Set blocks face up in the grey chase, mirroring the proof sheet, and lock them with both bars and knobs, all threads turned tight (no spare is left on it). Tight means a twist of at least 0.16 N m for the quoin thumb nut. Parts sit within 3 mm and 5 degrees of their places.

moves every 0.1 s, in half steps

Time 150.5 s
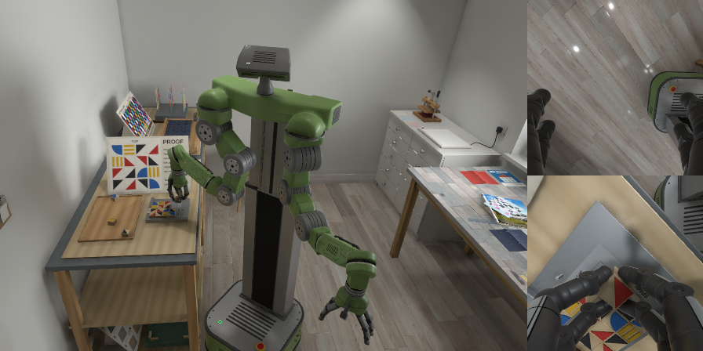C529 R412747627493600507578510438006t519490646i518511646m482510646r482491646e478707584 L580731441500600500415500553126t518574647i518426647m482426647r482574647e556690511

Ri501485493m501489495r501513494
Ri501485493m501489495r501513494
R498502502i501485493m501489495r501513494
R498520502i501485493m501489496r501513495
R500538502i501485493m501489496r501513495
R500542502t498509496i501485493m501489495r501513494
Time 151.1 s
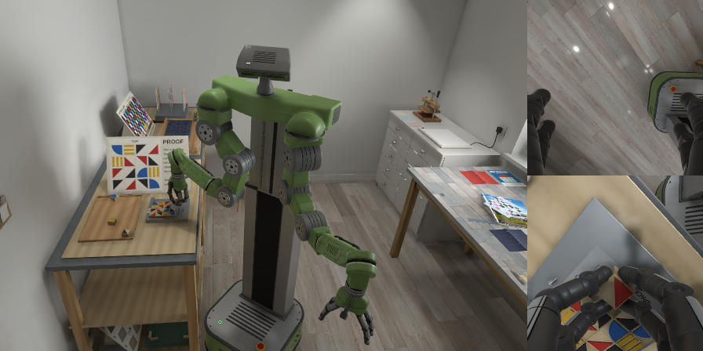C529 R412752627494600507578509438006t519490646i518511646m482510646r482490646e479708584 L580731441500600500415500553126t518574647i518426647m482426647r482574647e556690511

R500538502t499507497i501489495m501492497r501510496
R500524500t500502499i500496499m500497499r500503499
Rt501500500i500501500m500501500r500499500
Rt500499500i500501500m500501500r500499500
R500500502t500498500i500502500m500502500r500498500
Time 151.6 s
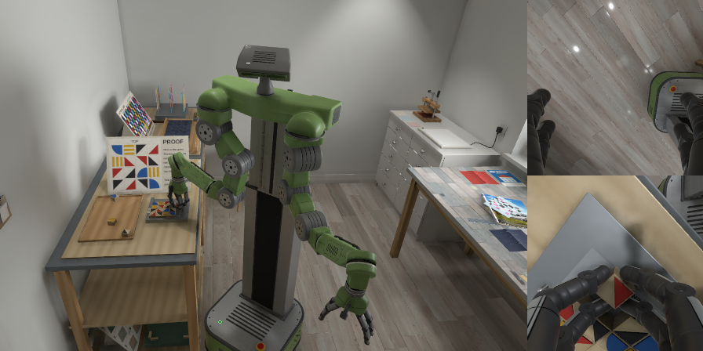C529 R411756627493600507578510438009t520488646i518513647m482512646r482488647e480710583 L580731441500600500415500553126t518574647i518426647m482426647r482574647e556690511

Rt500497500i500502500m500502500
Rt500497500i500503500m500503500r500497500
Ri500502499r500498499
Rt500500499
Rt499500500i500501500m500502500r500498500
R500498502t499499500r500498500
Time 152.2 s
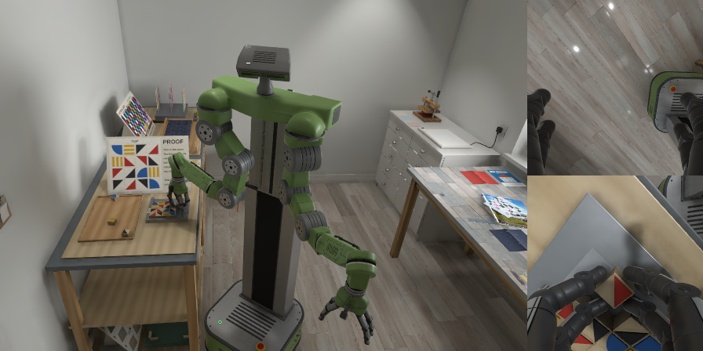C529 R412756627493600507578510438015t519485646i518516646m482515646r482485646e480710583 L580731441500600500415500553126t518574647i518426647m482426647r482574647e556690511

R500480502t499498501
R501466504i500501500m500501500
R511474519495500497500
R521490531491500493500
R524502537491500491500
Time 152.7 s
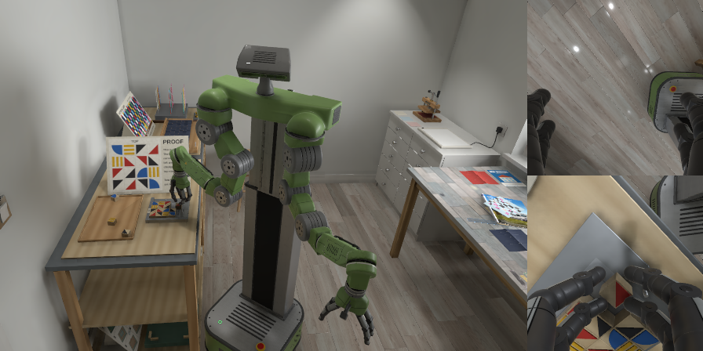C529 R415751631496600503578505438018t518483647i518517646m482517646r482484646e476708583 L580731441500600500415500553126t518574647i518426647m482426647r482574647e556690511

R523510535491500491500
R513520520495500493500
R498526502
R484518486
R474506478
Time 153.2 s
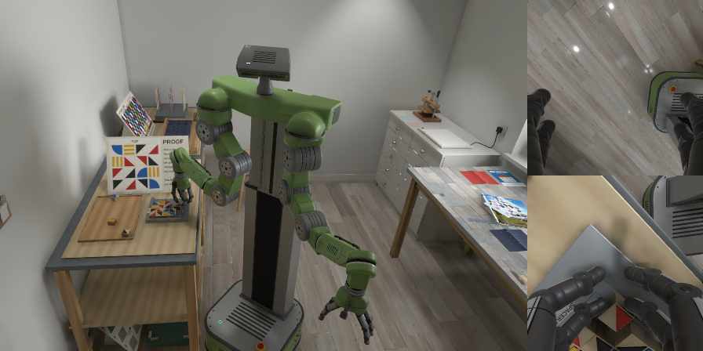C529 R415756632500600500578500438018t518483647i518517646m482517646r482484646e473708585 L580731441500600500415500553126t518574647i518426647m482426647r482574647e556690511

R474500476
R477500479
R486500488
hold
Rr500499500
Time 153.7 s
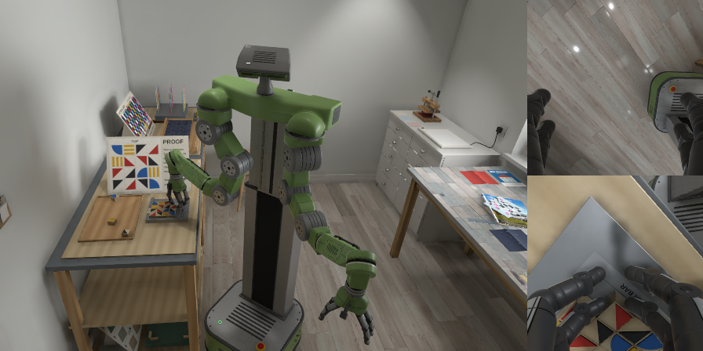C529 R411756628500600500578500438018t518483647i518517646m482517646r482483646e473709587 L580731441500600500415500553126t518574647i518426647m482426647r482574647e556690511

hold
hold
R503490506r500500501
R505480509t500498500i500502500m500502500r500498501
R498474502500494500500
R490474489502490498500r500499500
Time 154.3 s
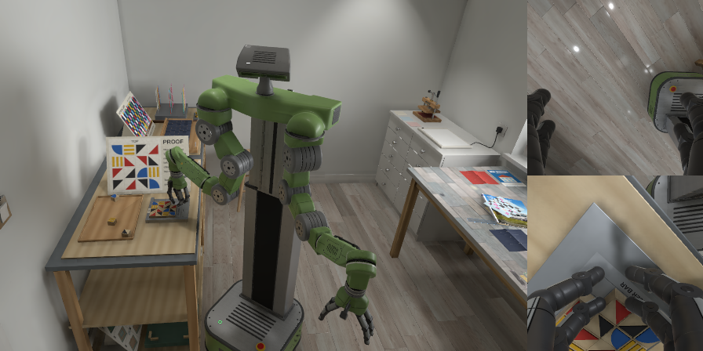C529 R412752629500600500579500439021t518482647i518518646m482518646r482482647e473707587 L580731441500600500415500553126t518574647i518426647m482426647r482574647e556690511

R480484477503484495500
R471498468503478495500
R460502463499474496500
R454500462495470497500
R450498461493468497500
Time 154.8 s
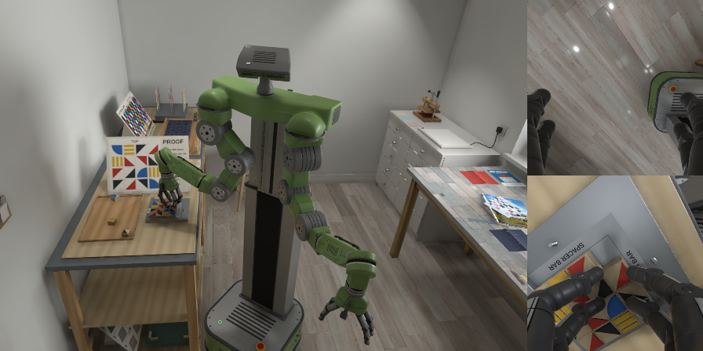C529 R403750620504600502591497458022t518481647i518519646m482519646r482481647e470706591 L580731441500600500415500553126t518574647i518426647m482426647r482574647e556690511

R444496460492464497500
R434496453488458498500
R427494446484454498500
R432492449484456500500
R440492452486462502500
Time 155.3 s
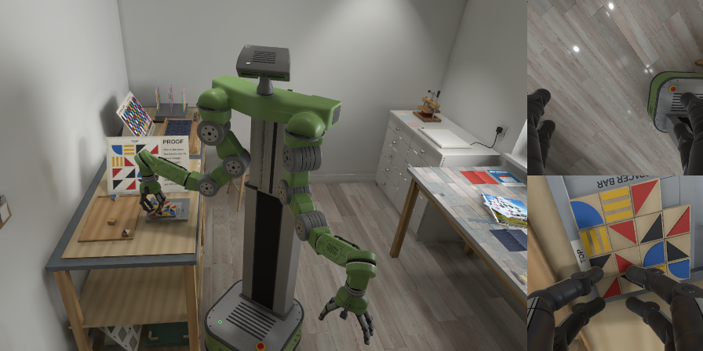C529 R386749606508599494600492496022t518481647i518519646m482519646r482481647e454703596 L580731441500600500415500553126t518574647i518426647m482426647r482574647e556690511

R451494457490466503500
R460494461493470505500
R469494466493474505500
R473496468495478505500
R477498467499480504500
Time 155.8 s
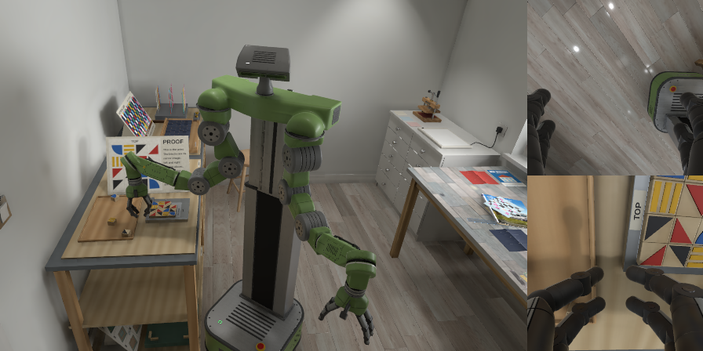C529 R375748595508599489597495524022t518481647i518519646m482519646r482481647e445702596 L580731441500600500415500553126t518574647i518426647m482426647r482574647e556690511

R479496467501480504500
R481496466501480504500
R483498466501480504500
R482498460503476506500
R481498454505474507500
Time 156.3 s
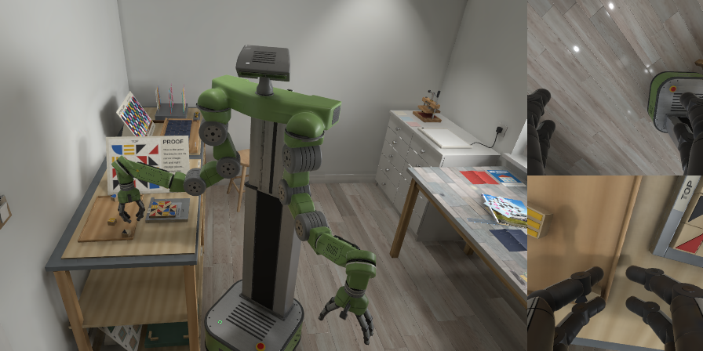C529 R369747584506600493590497543022t518481647i518519646m482519646r482481647e440702594 L580731441500600500415500553126t518574647i518426647m482426647r482574647e556690511

R482498458505478507500
R485498464505480505500
R485496466505482507500
R485496466505482507500
R491498479505488505500
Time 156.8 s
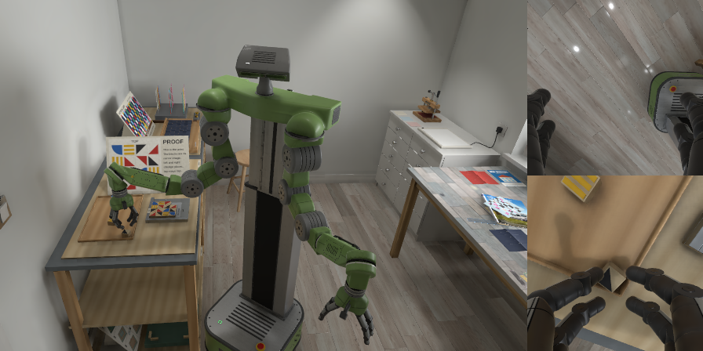C529 R364747574501600499580499560022t518481647i518519646m482519646r482481647e437701590 L580731441500600500415500553126t518574647i518426647m482426647r482574647e556690511

hold
hold
R502498502
R502502502
R502514502
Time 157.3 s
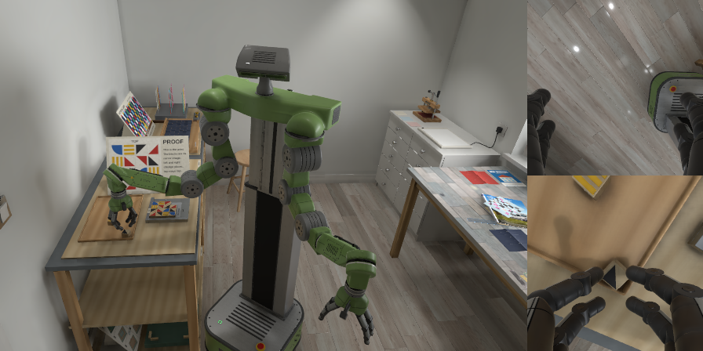C529 R364747573500600501579500561022t518481647i518519646m482519646r482481647e437702589 L580731441500600500415500553126t518574647i518426647m482426647r482574647e556690511

R502526502
R500532502498498500500
R500536500
R502532502500500500500
R502526502t500503500i500498500m500498500r500504499
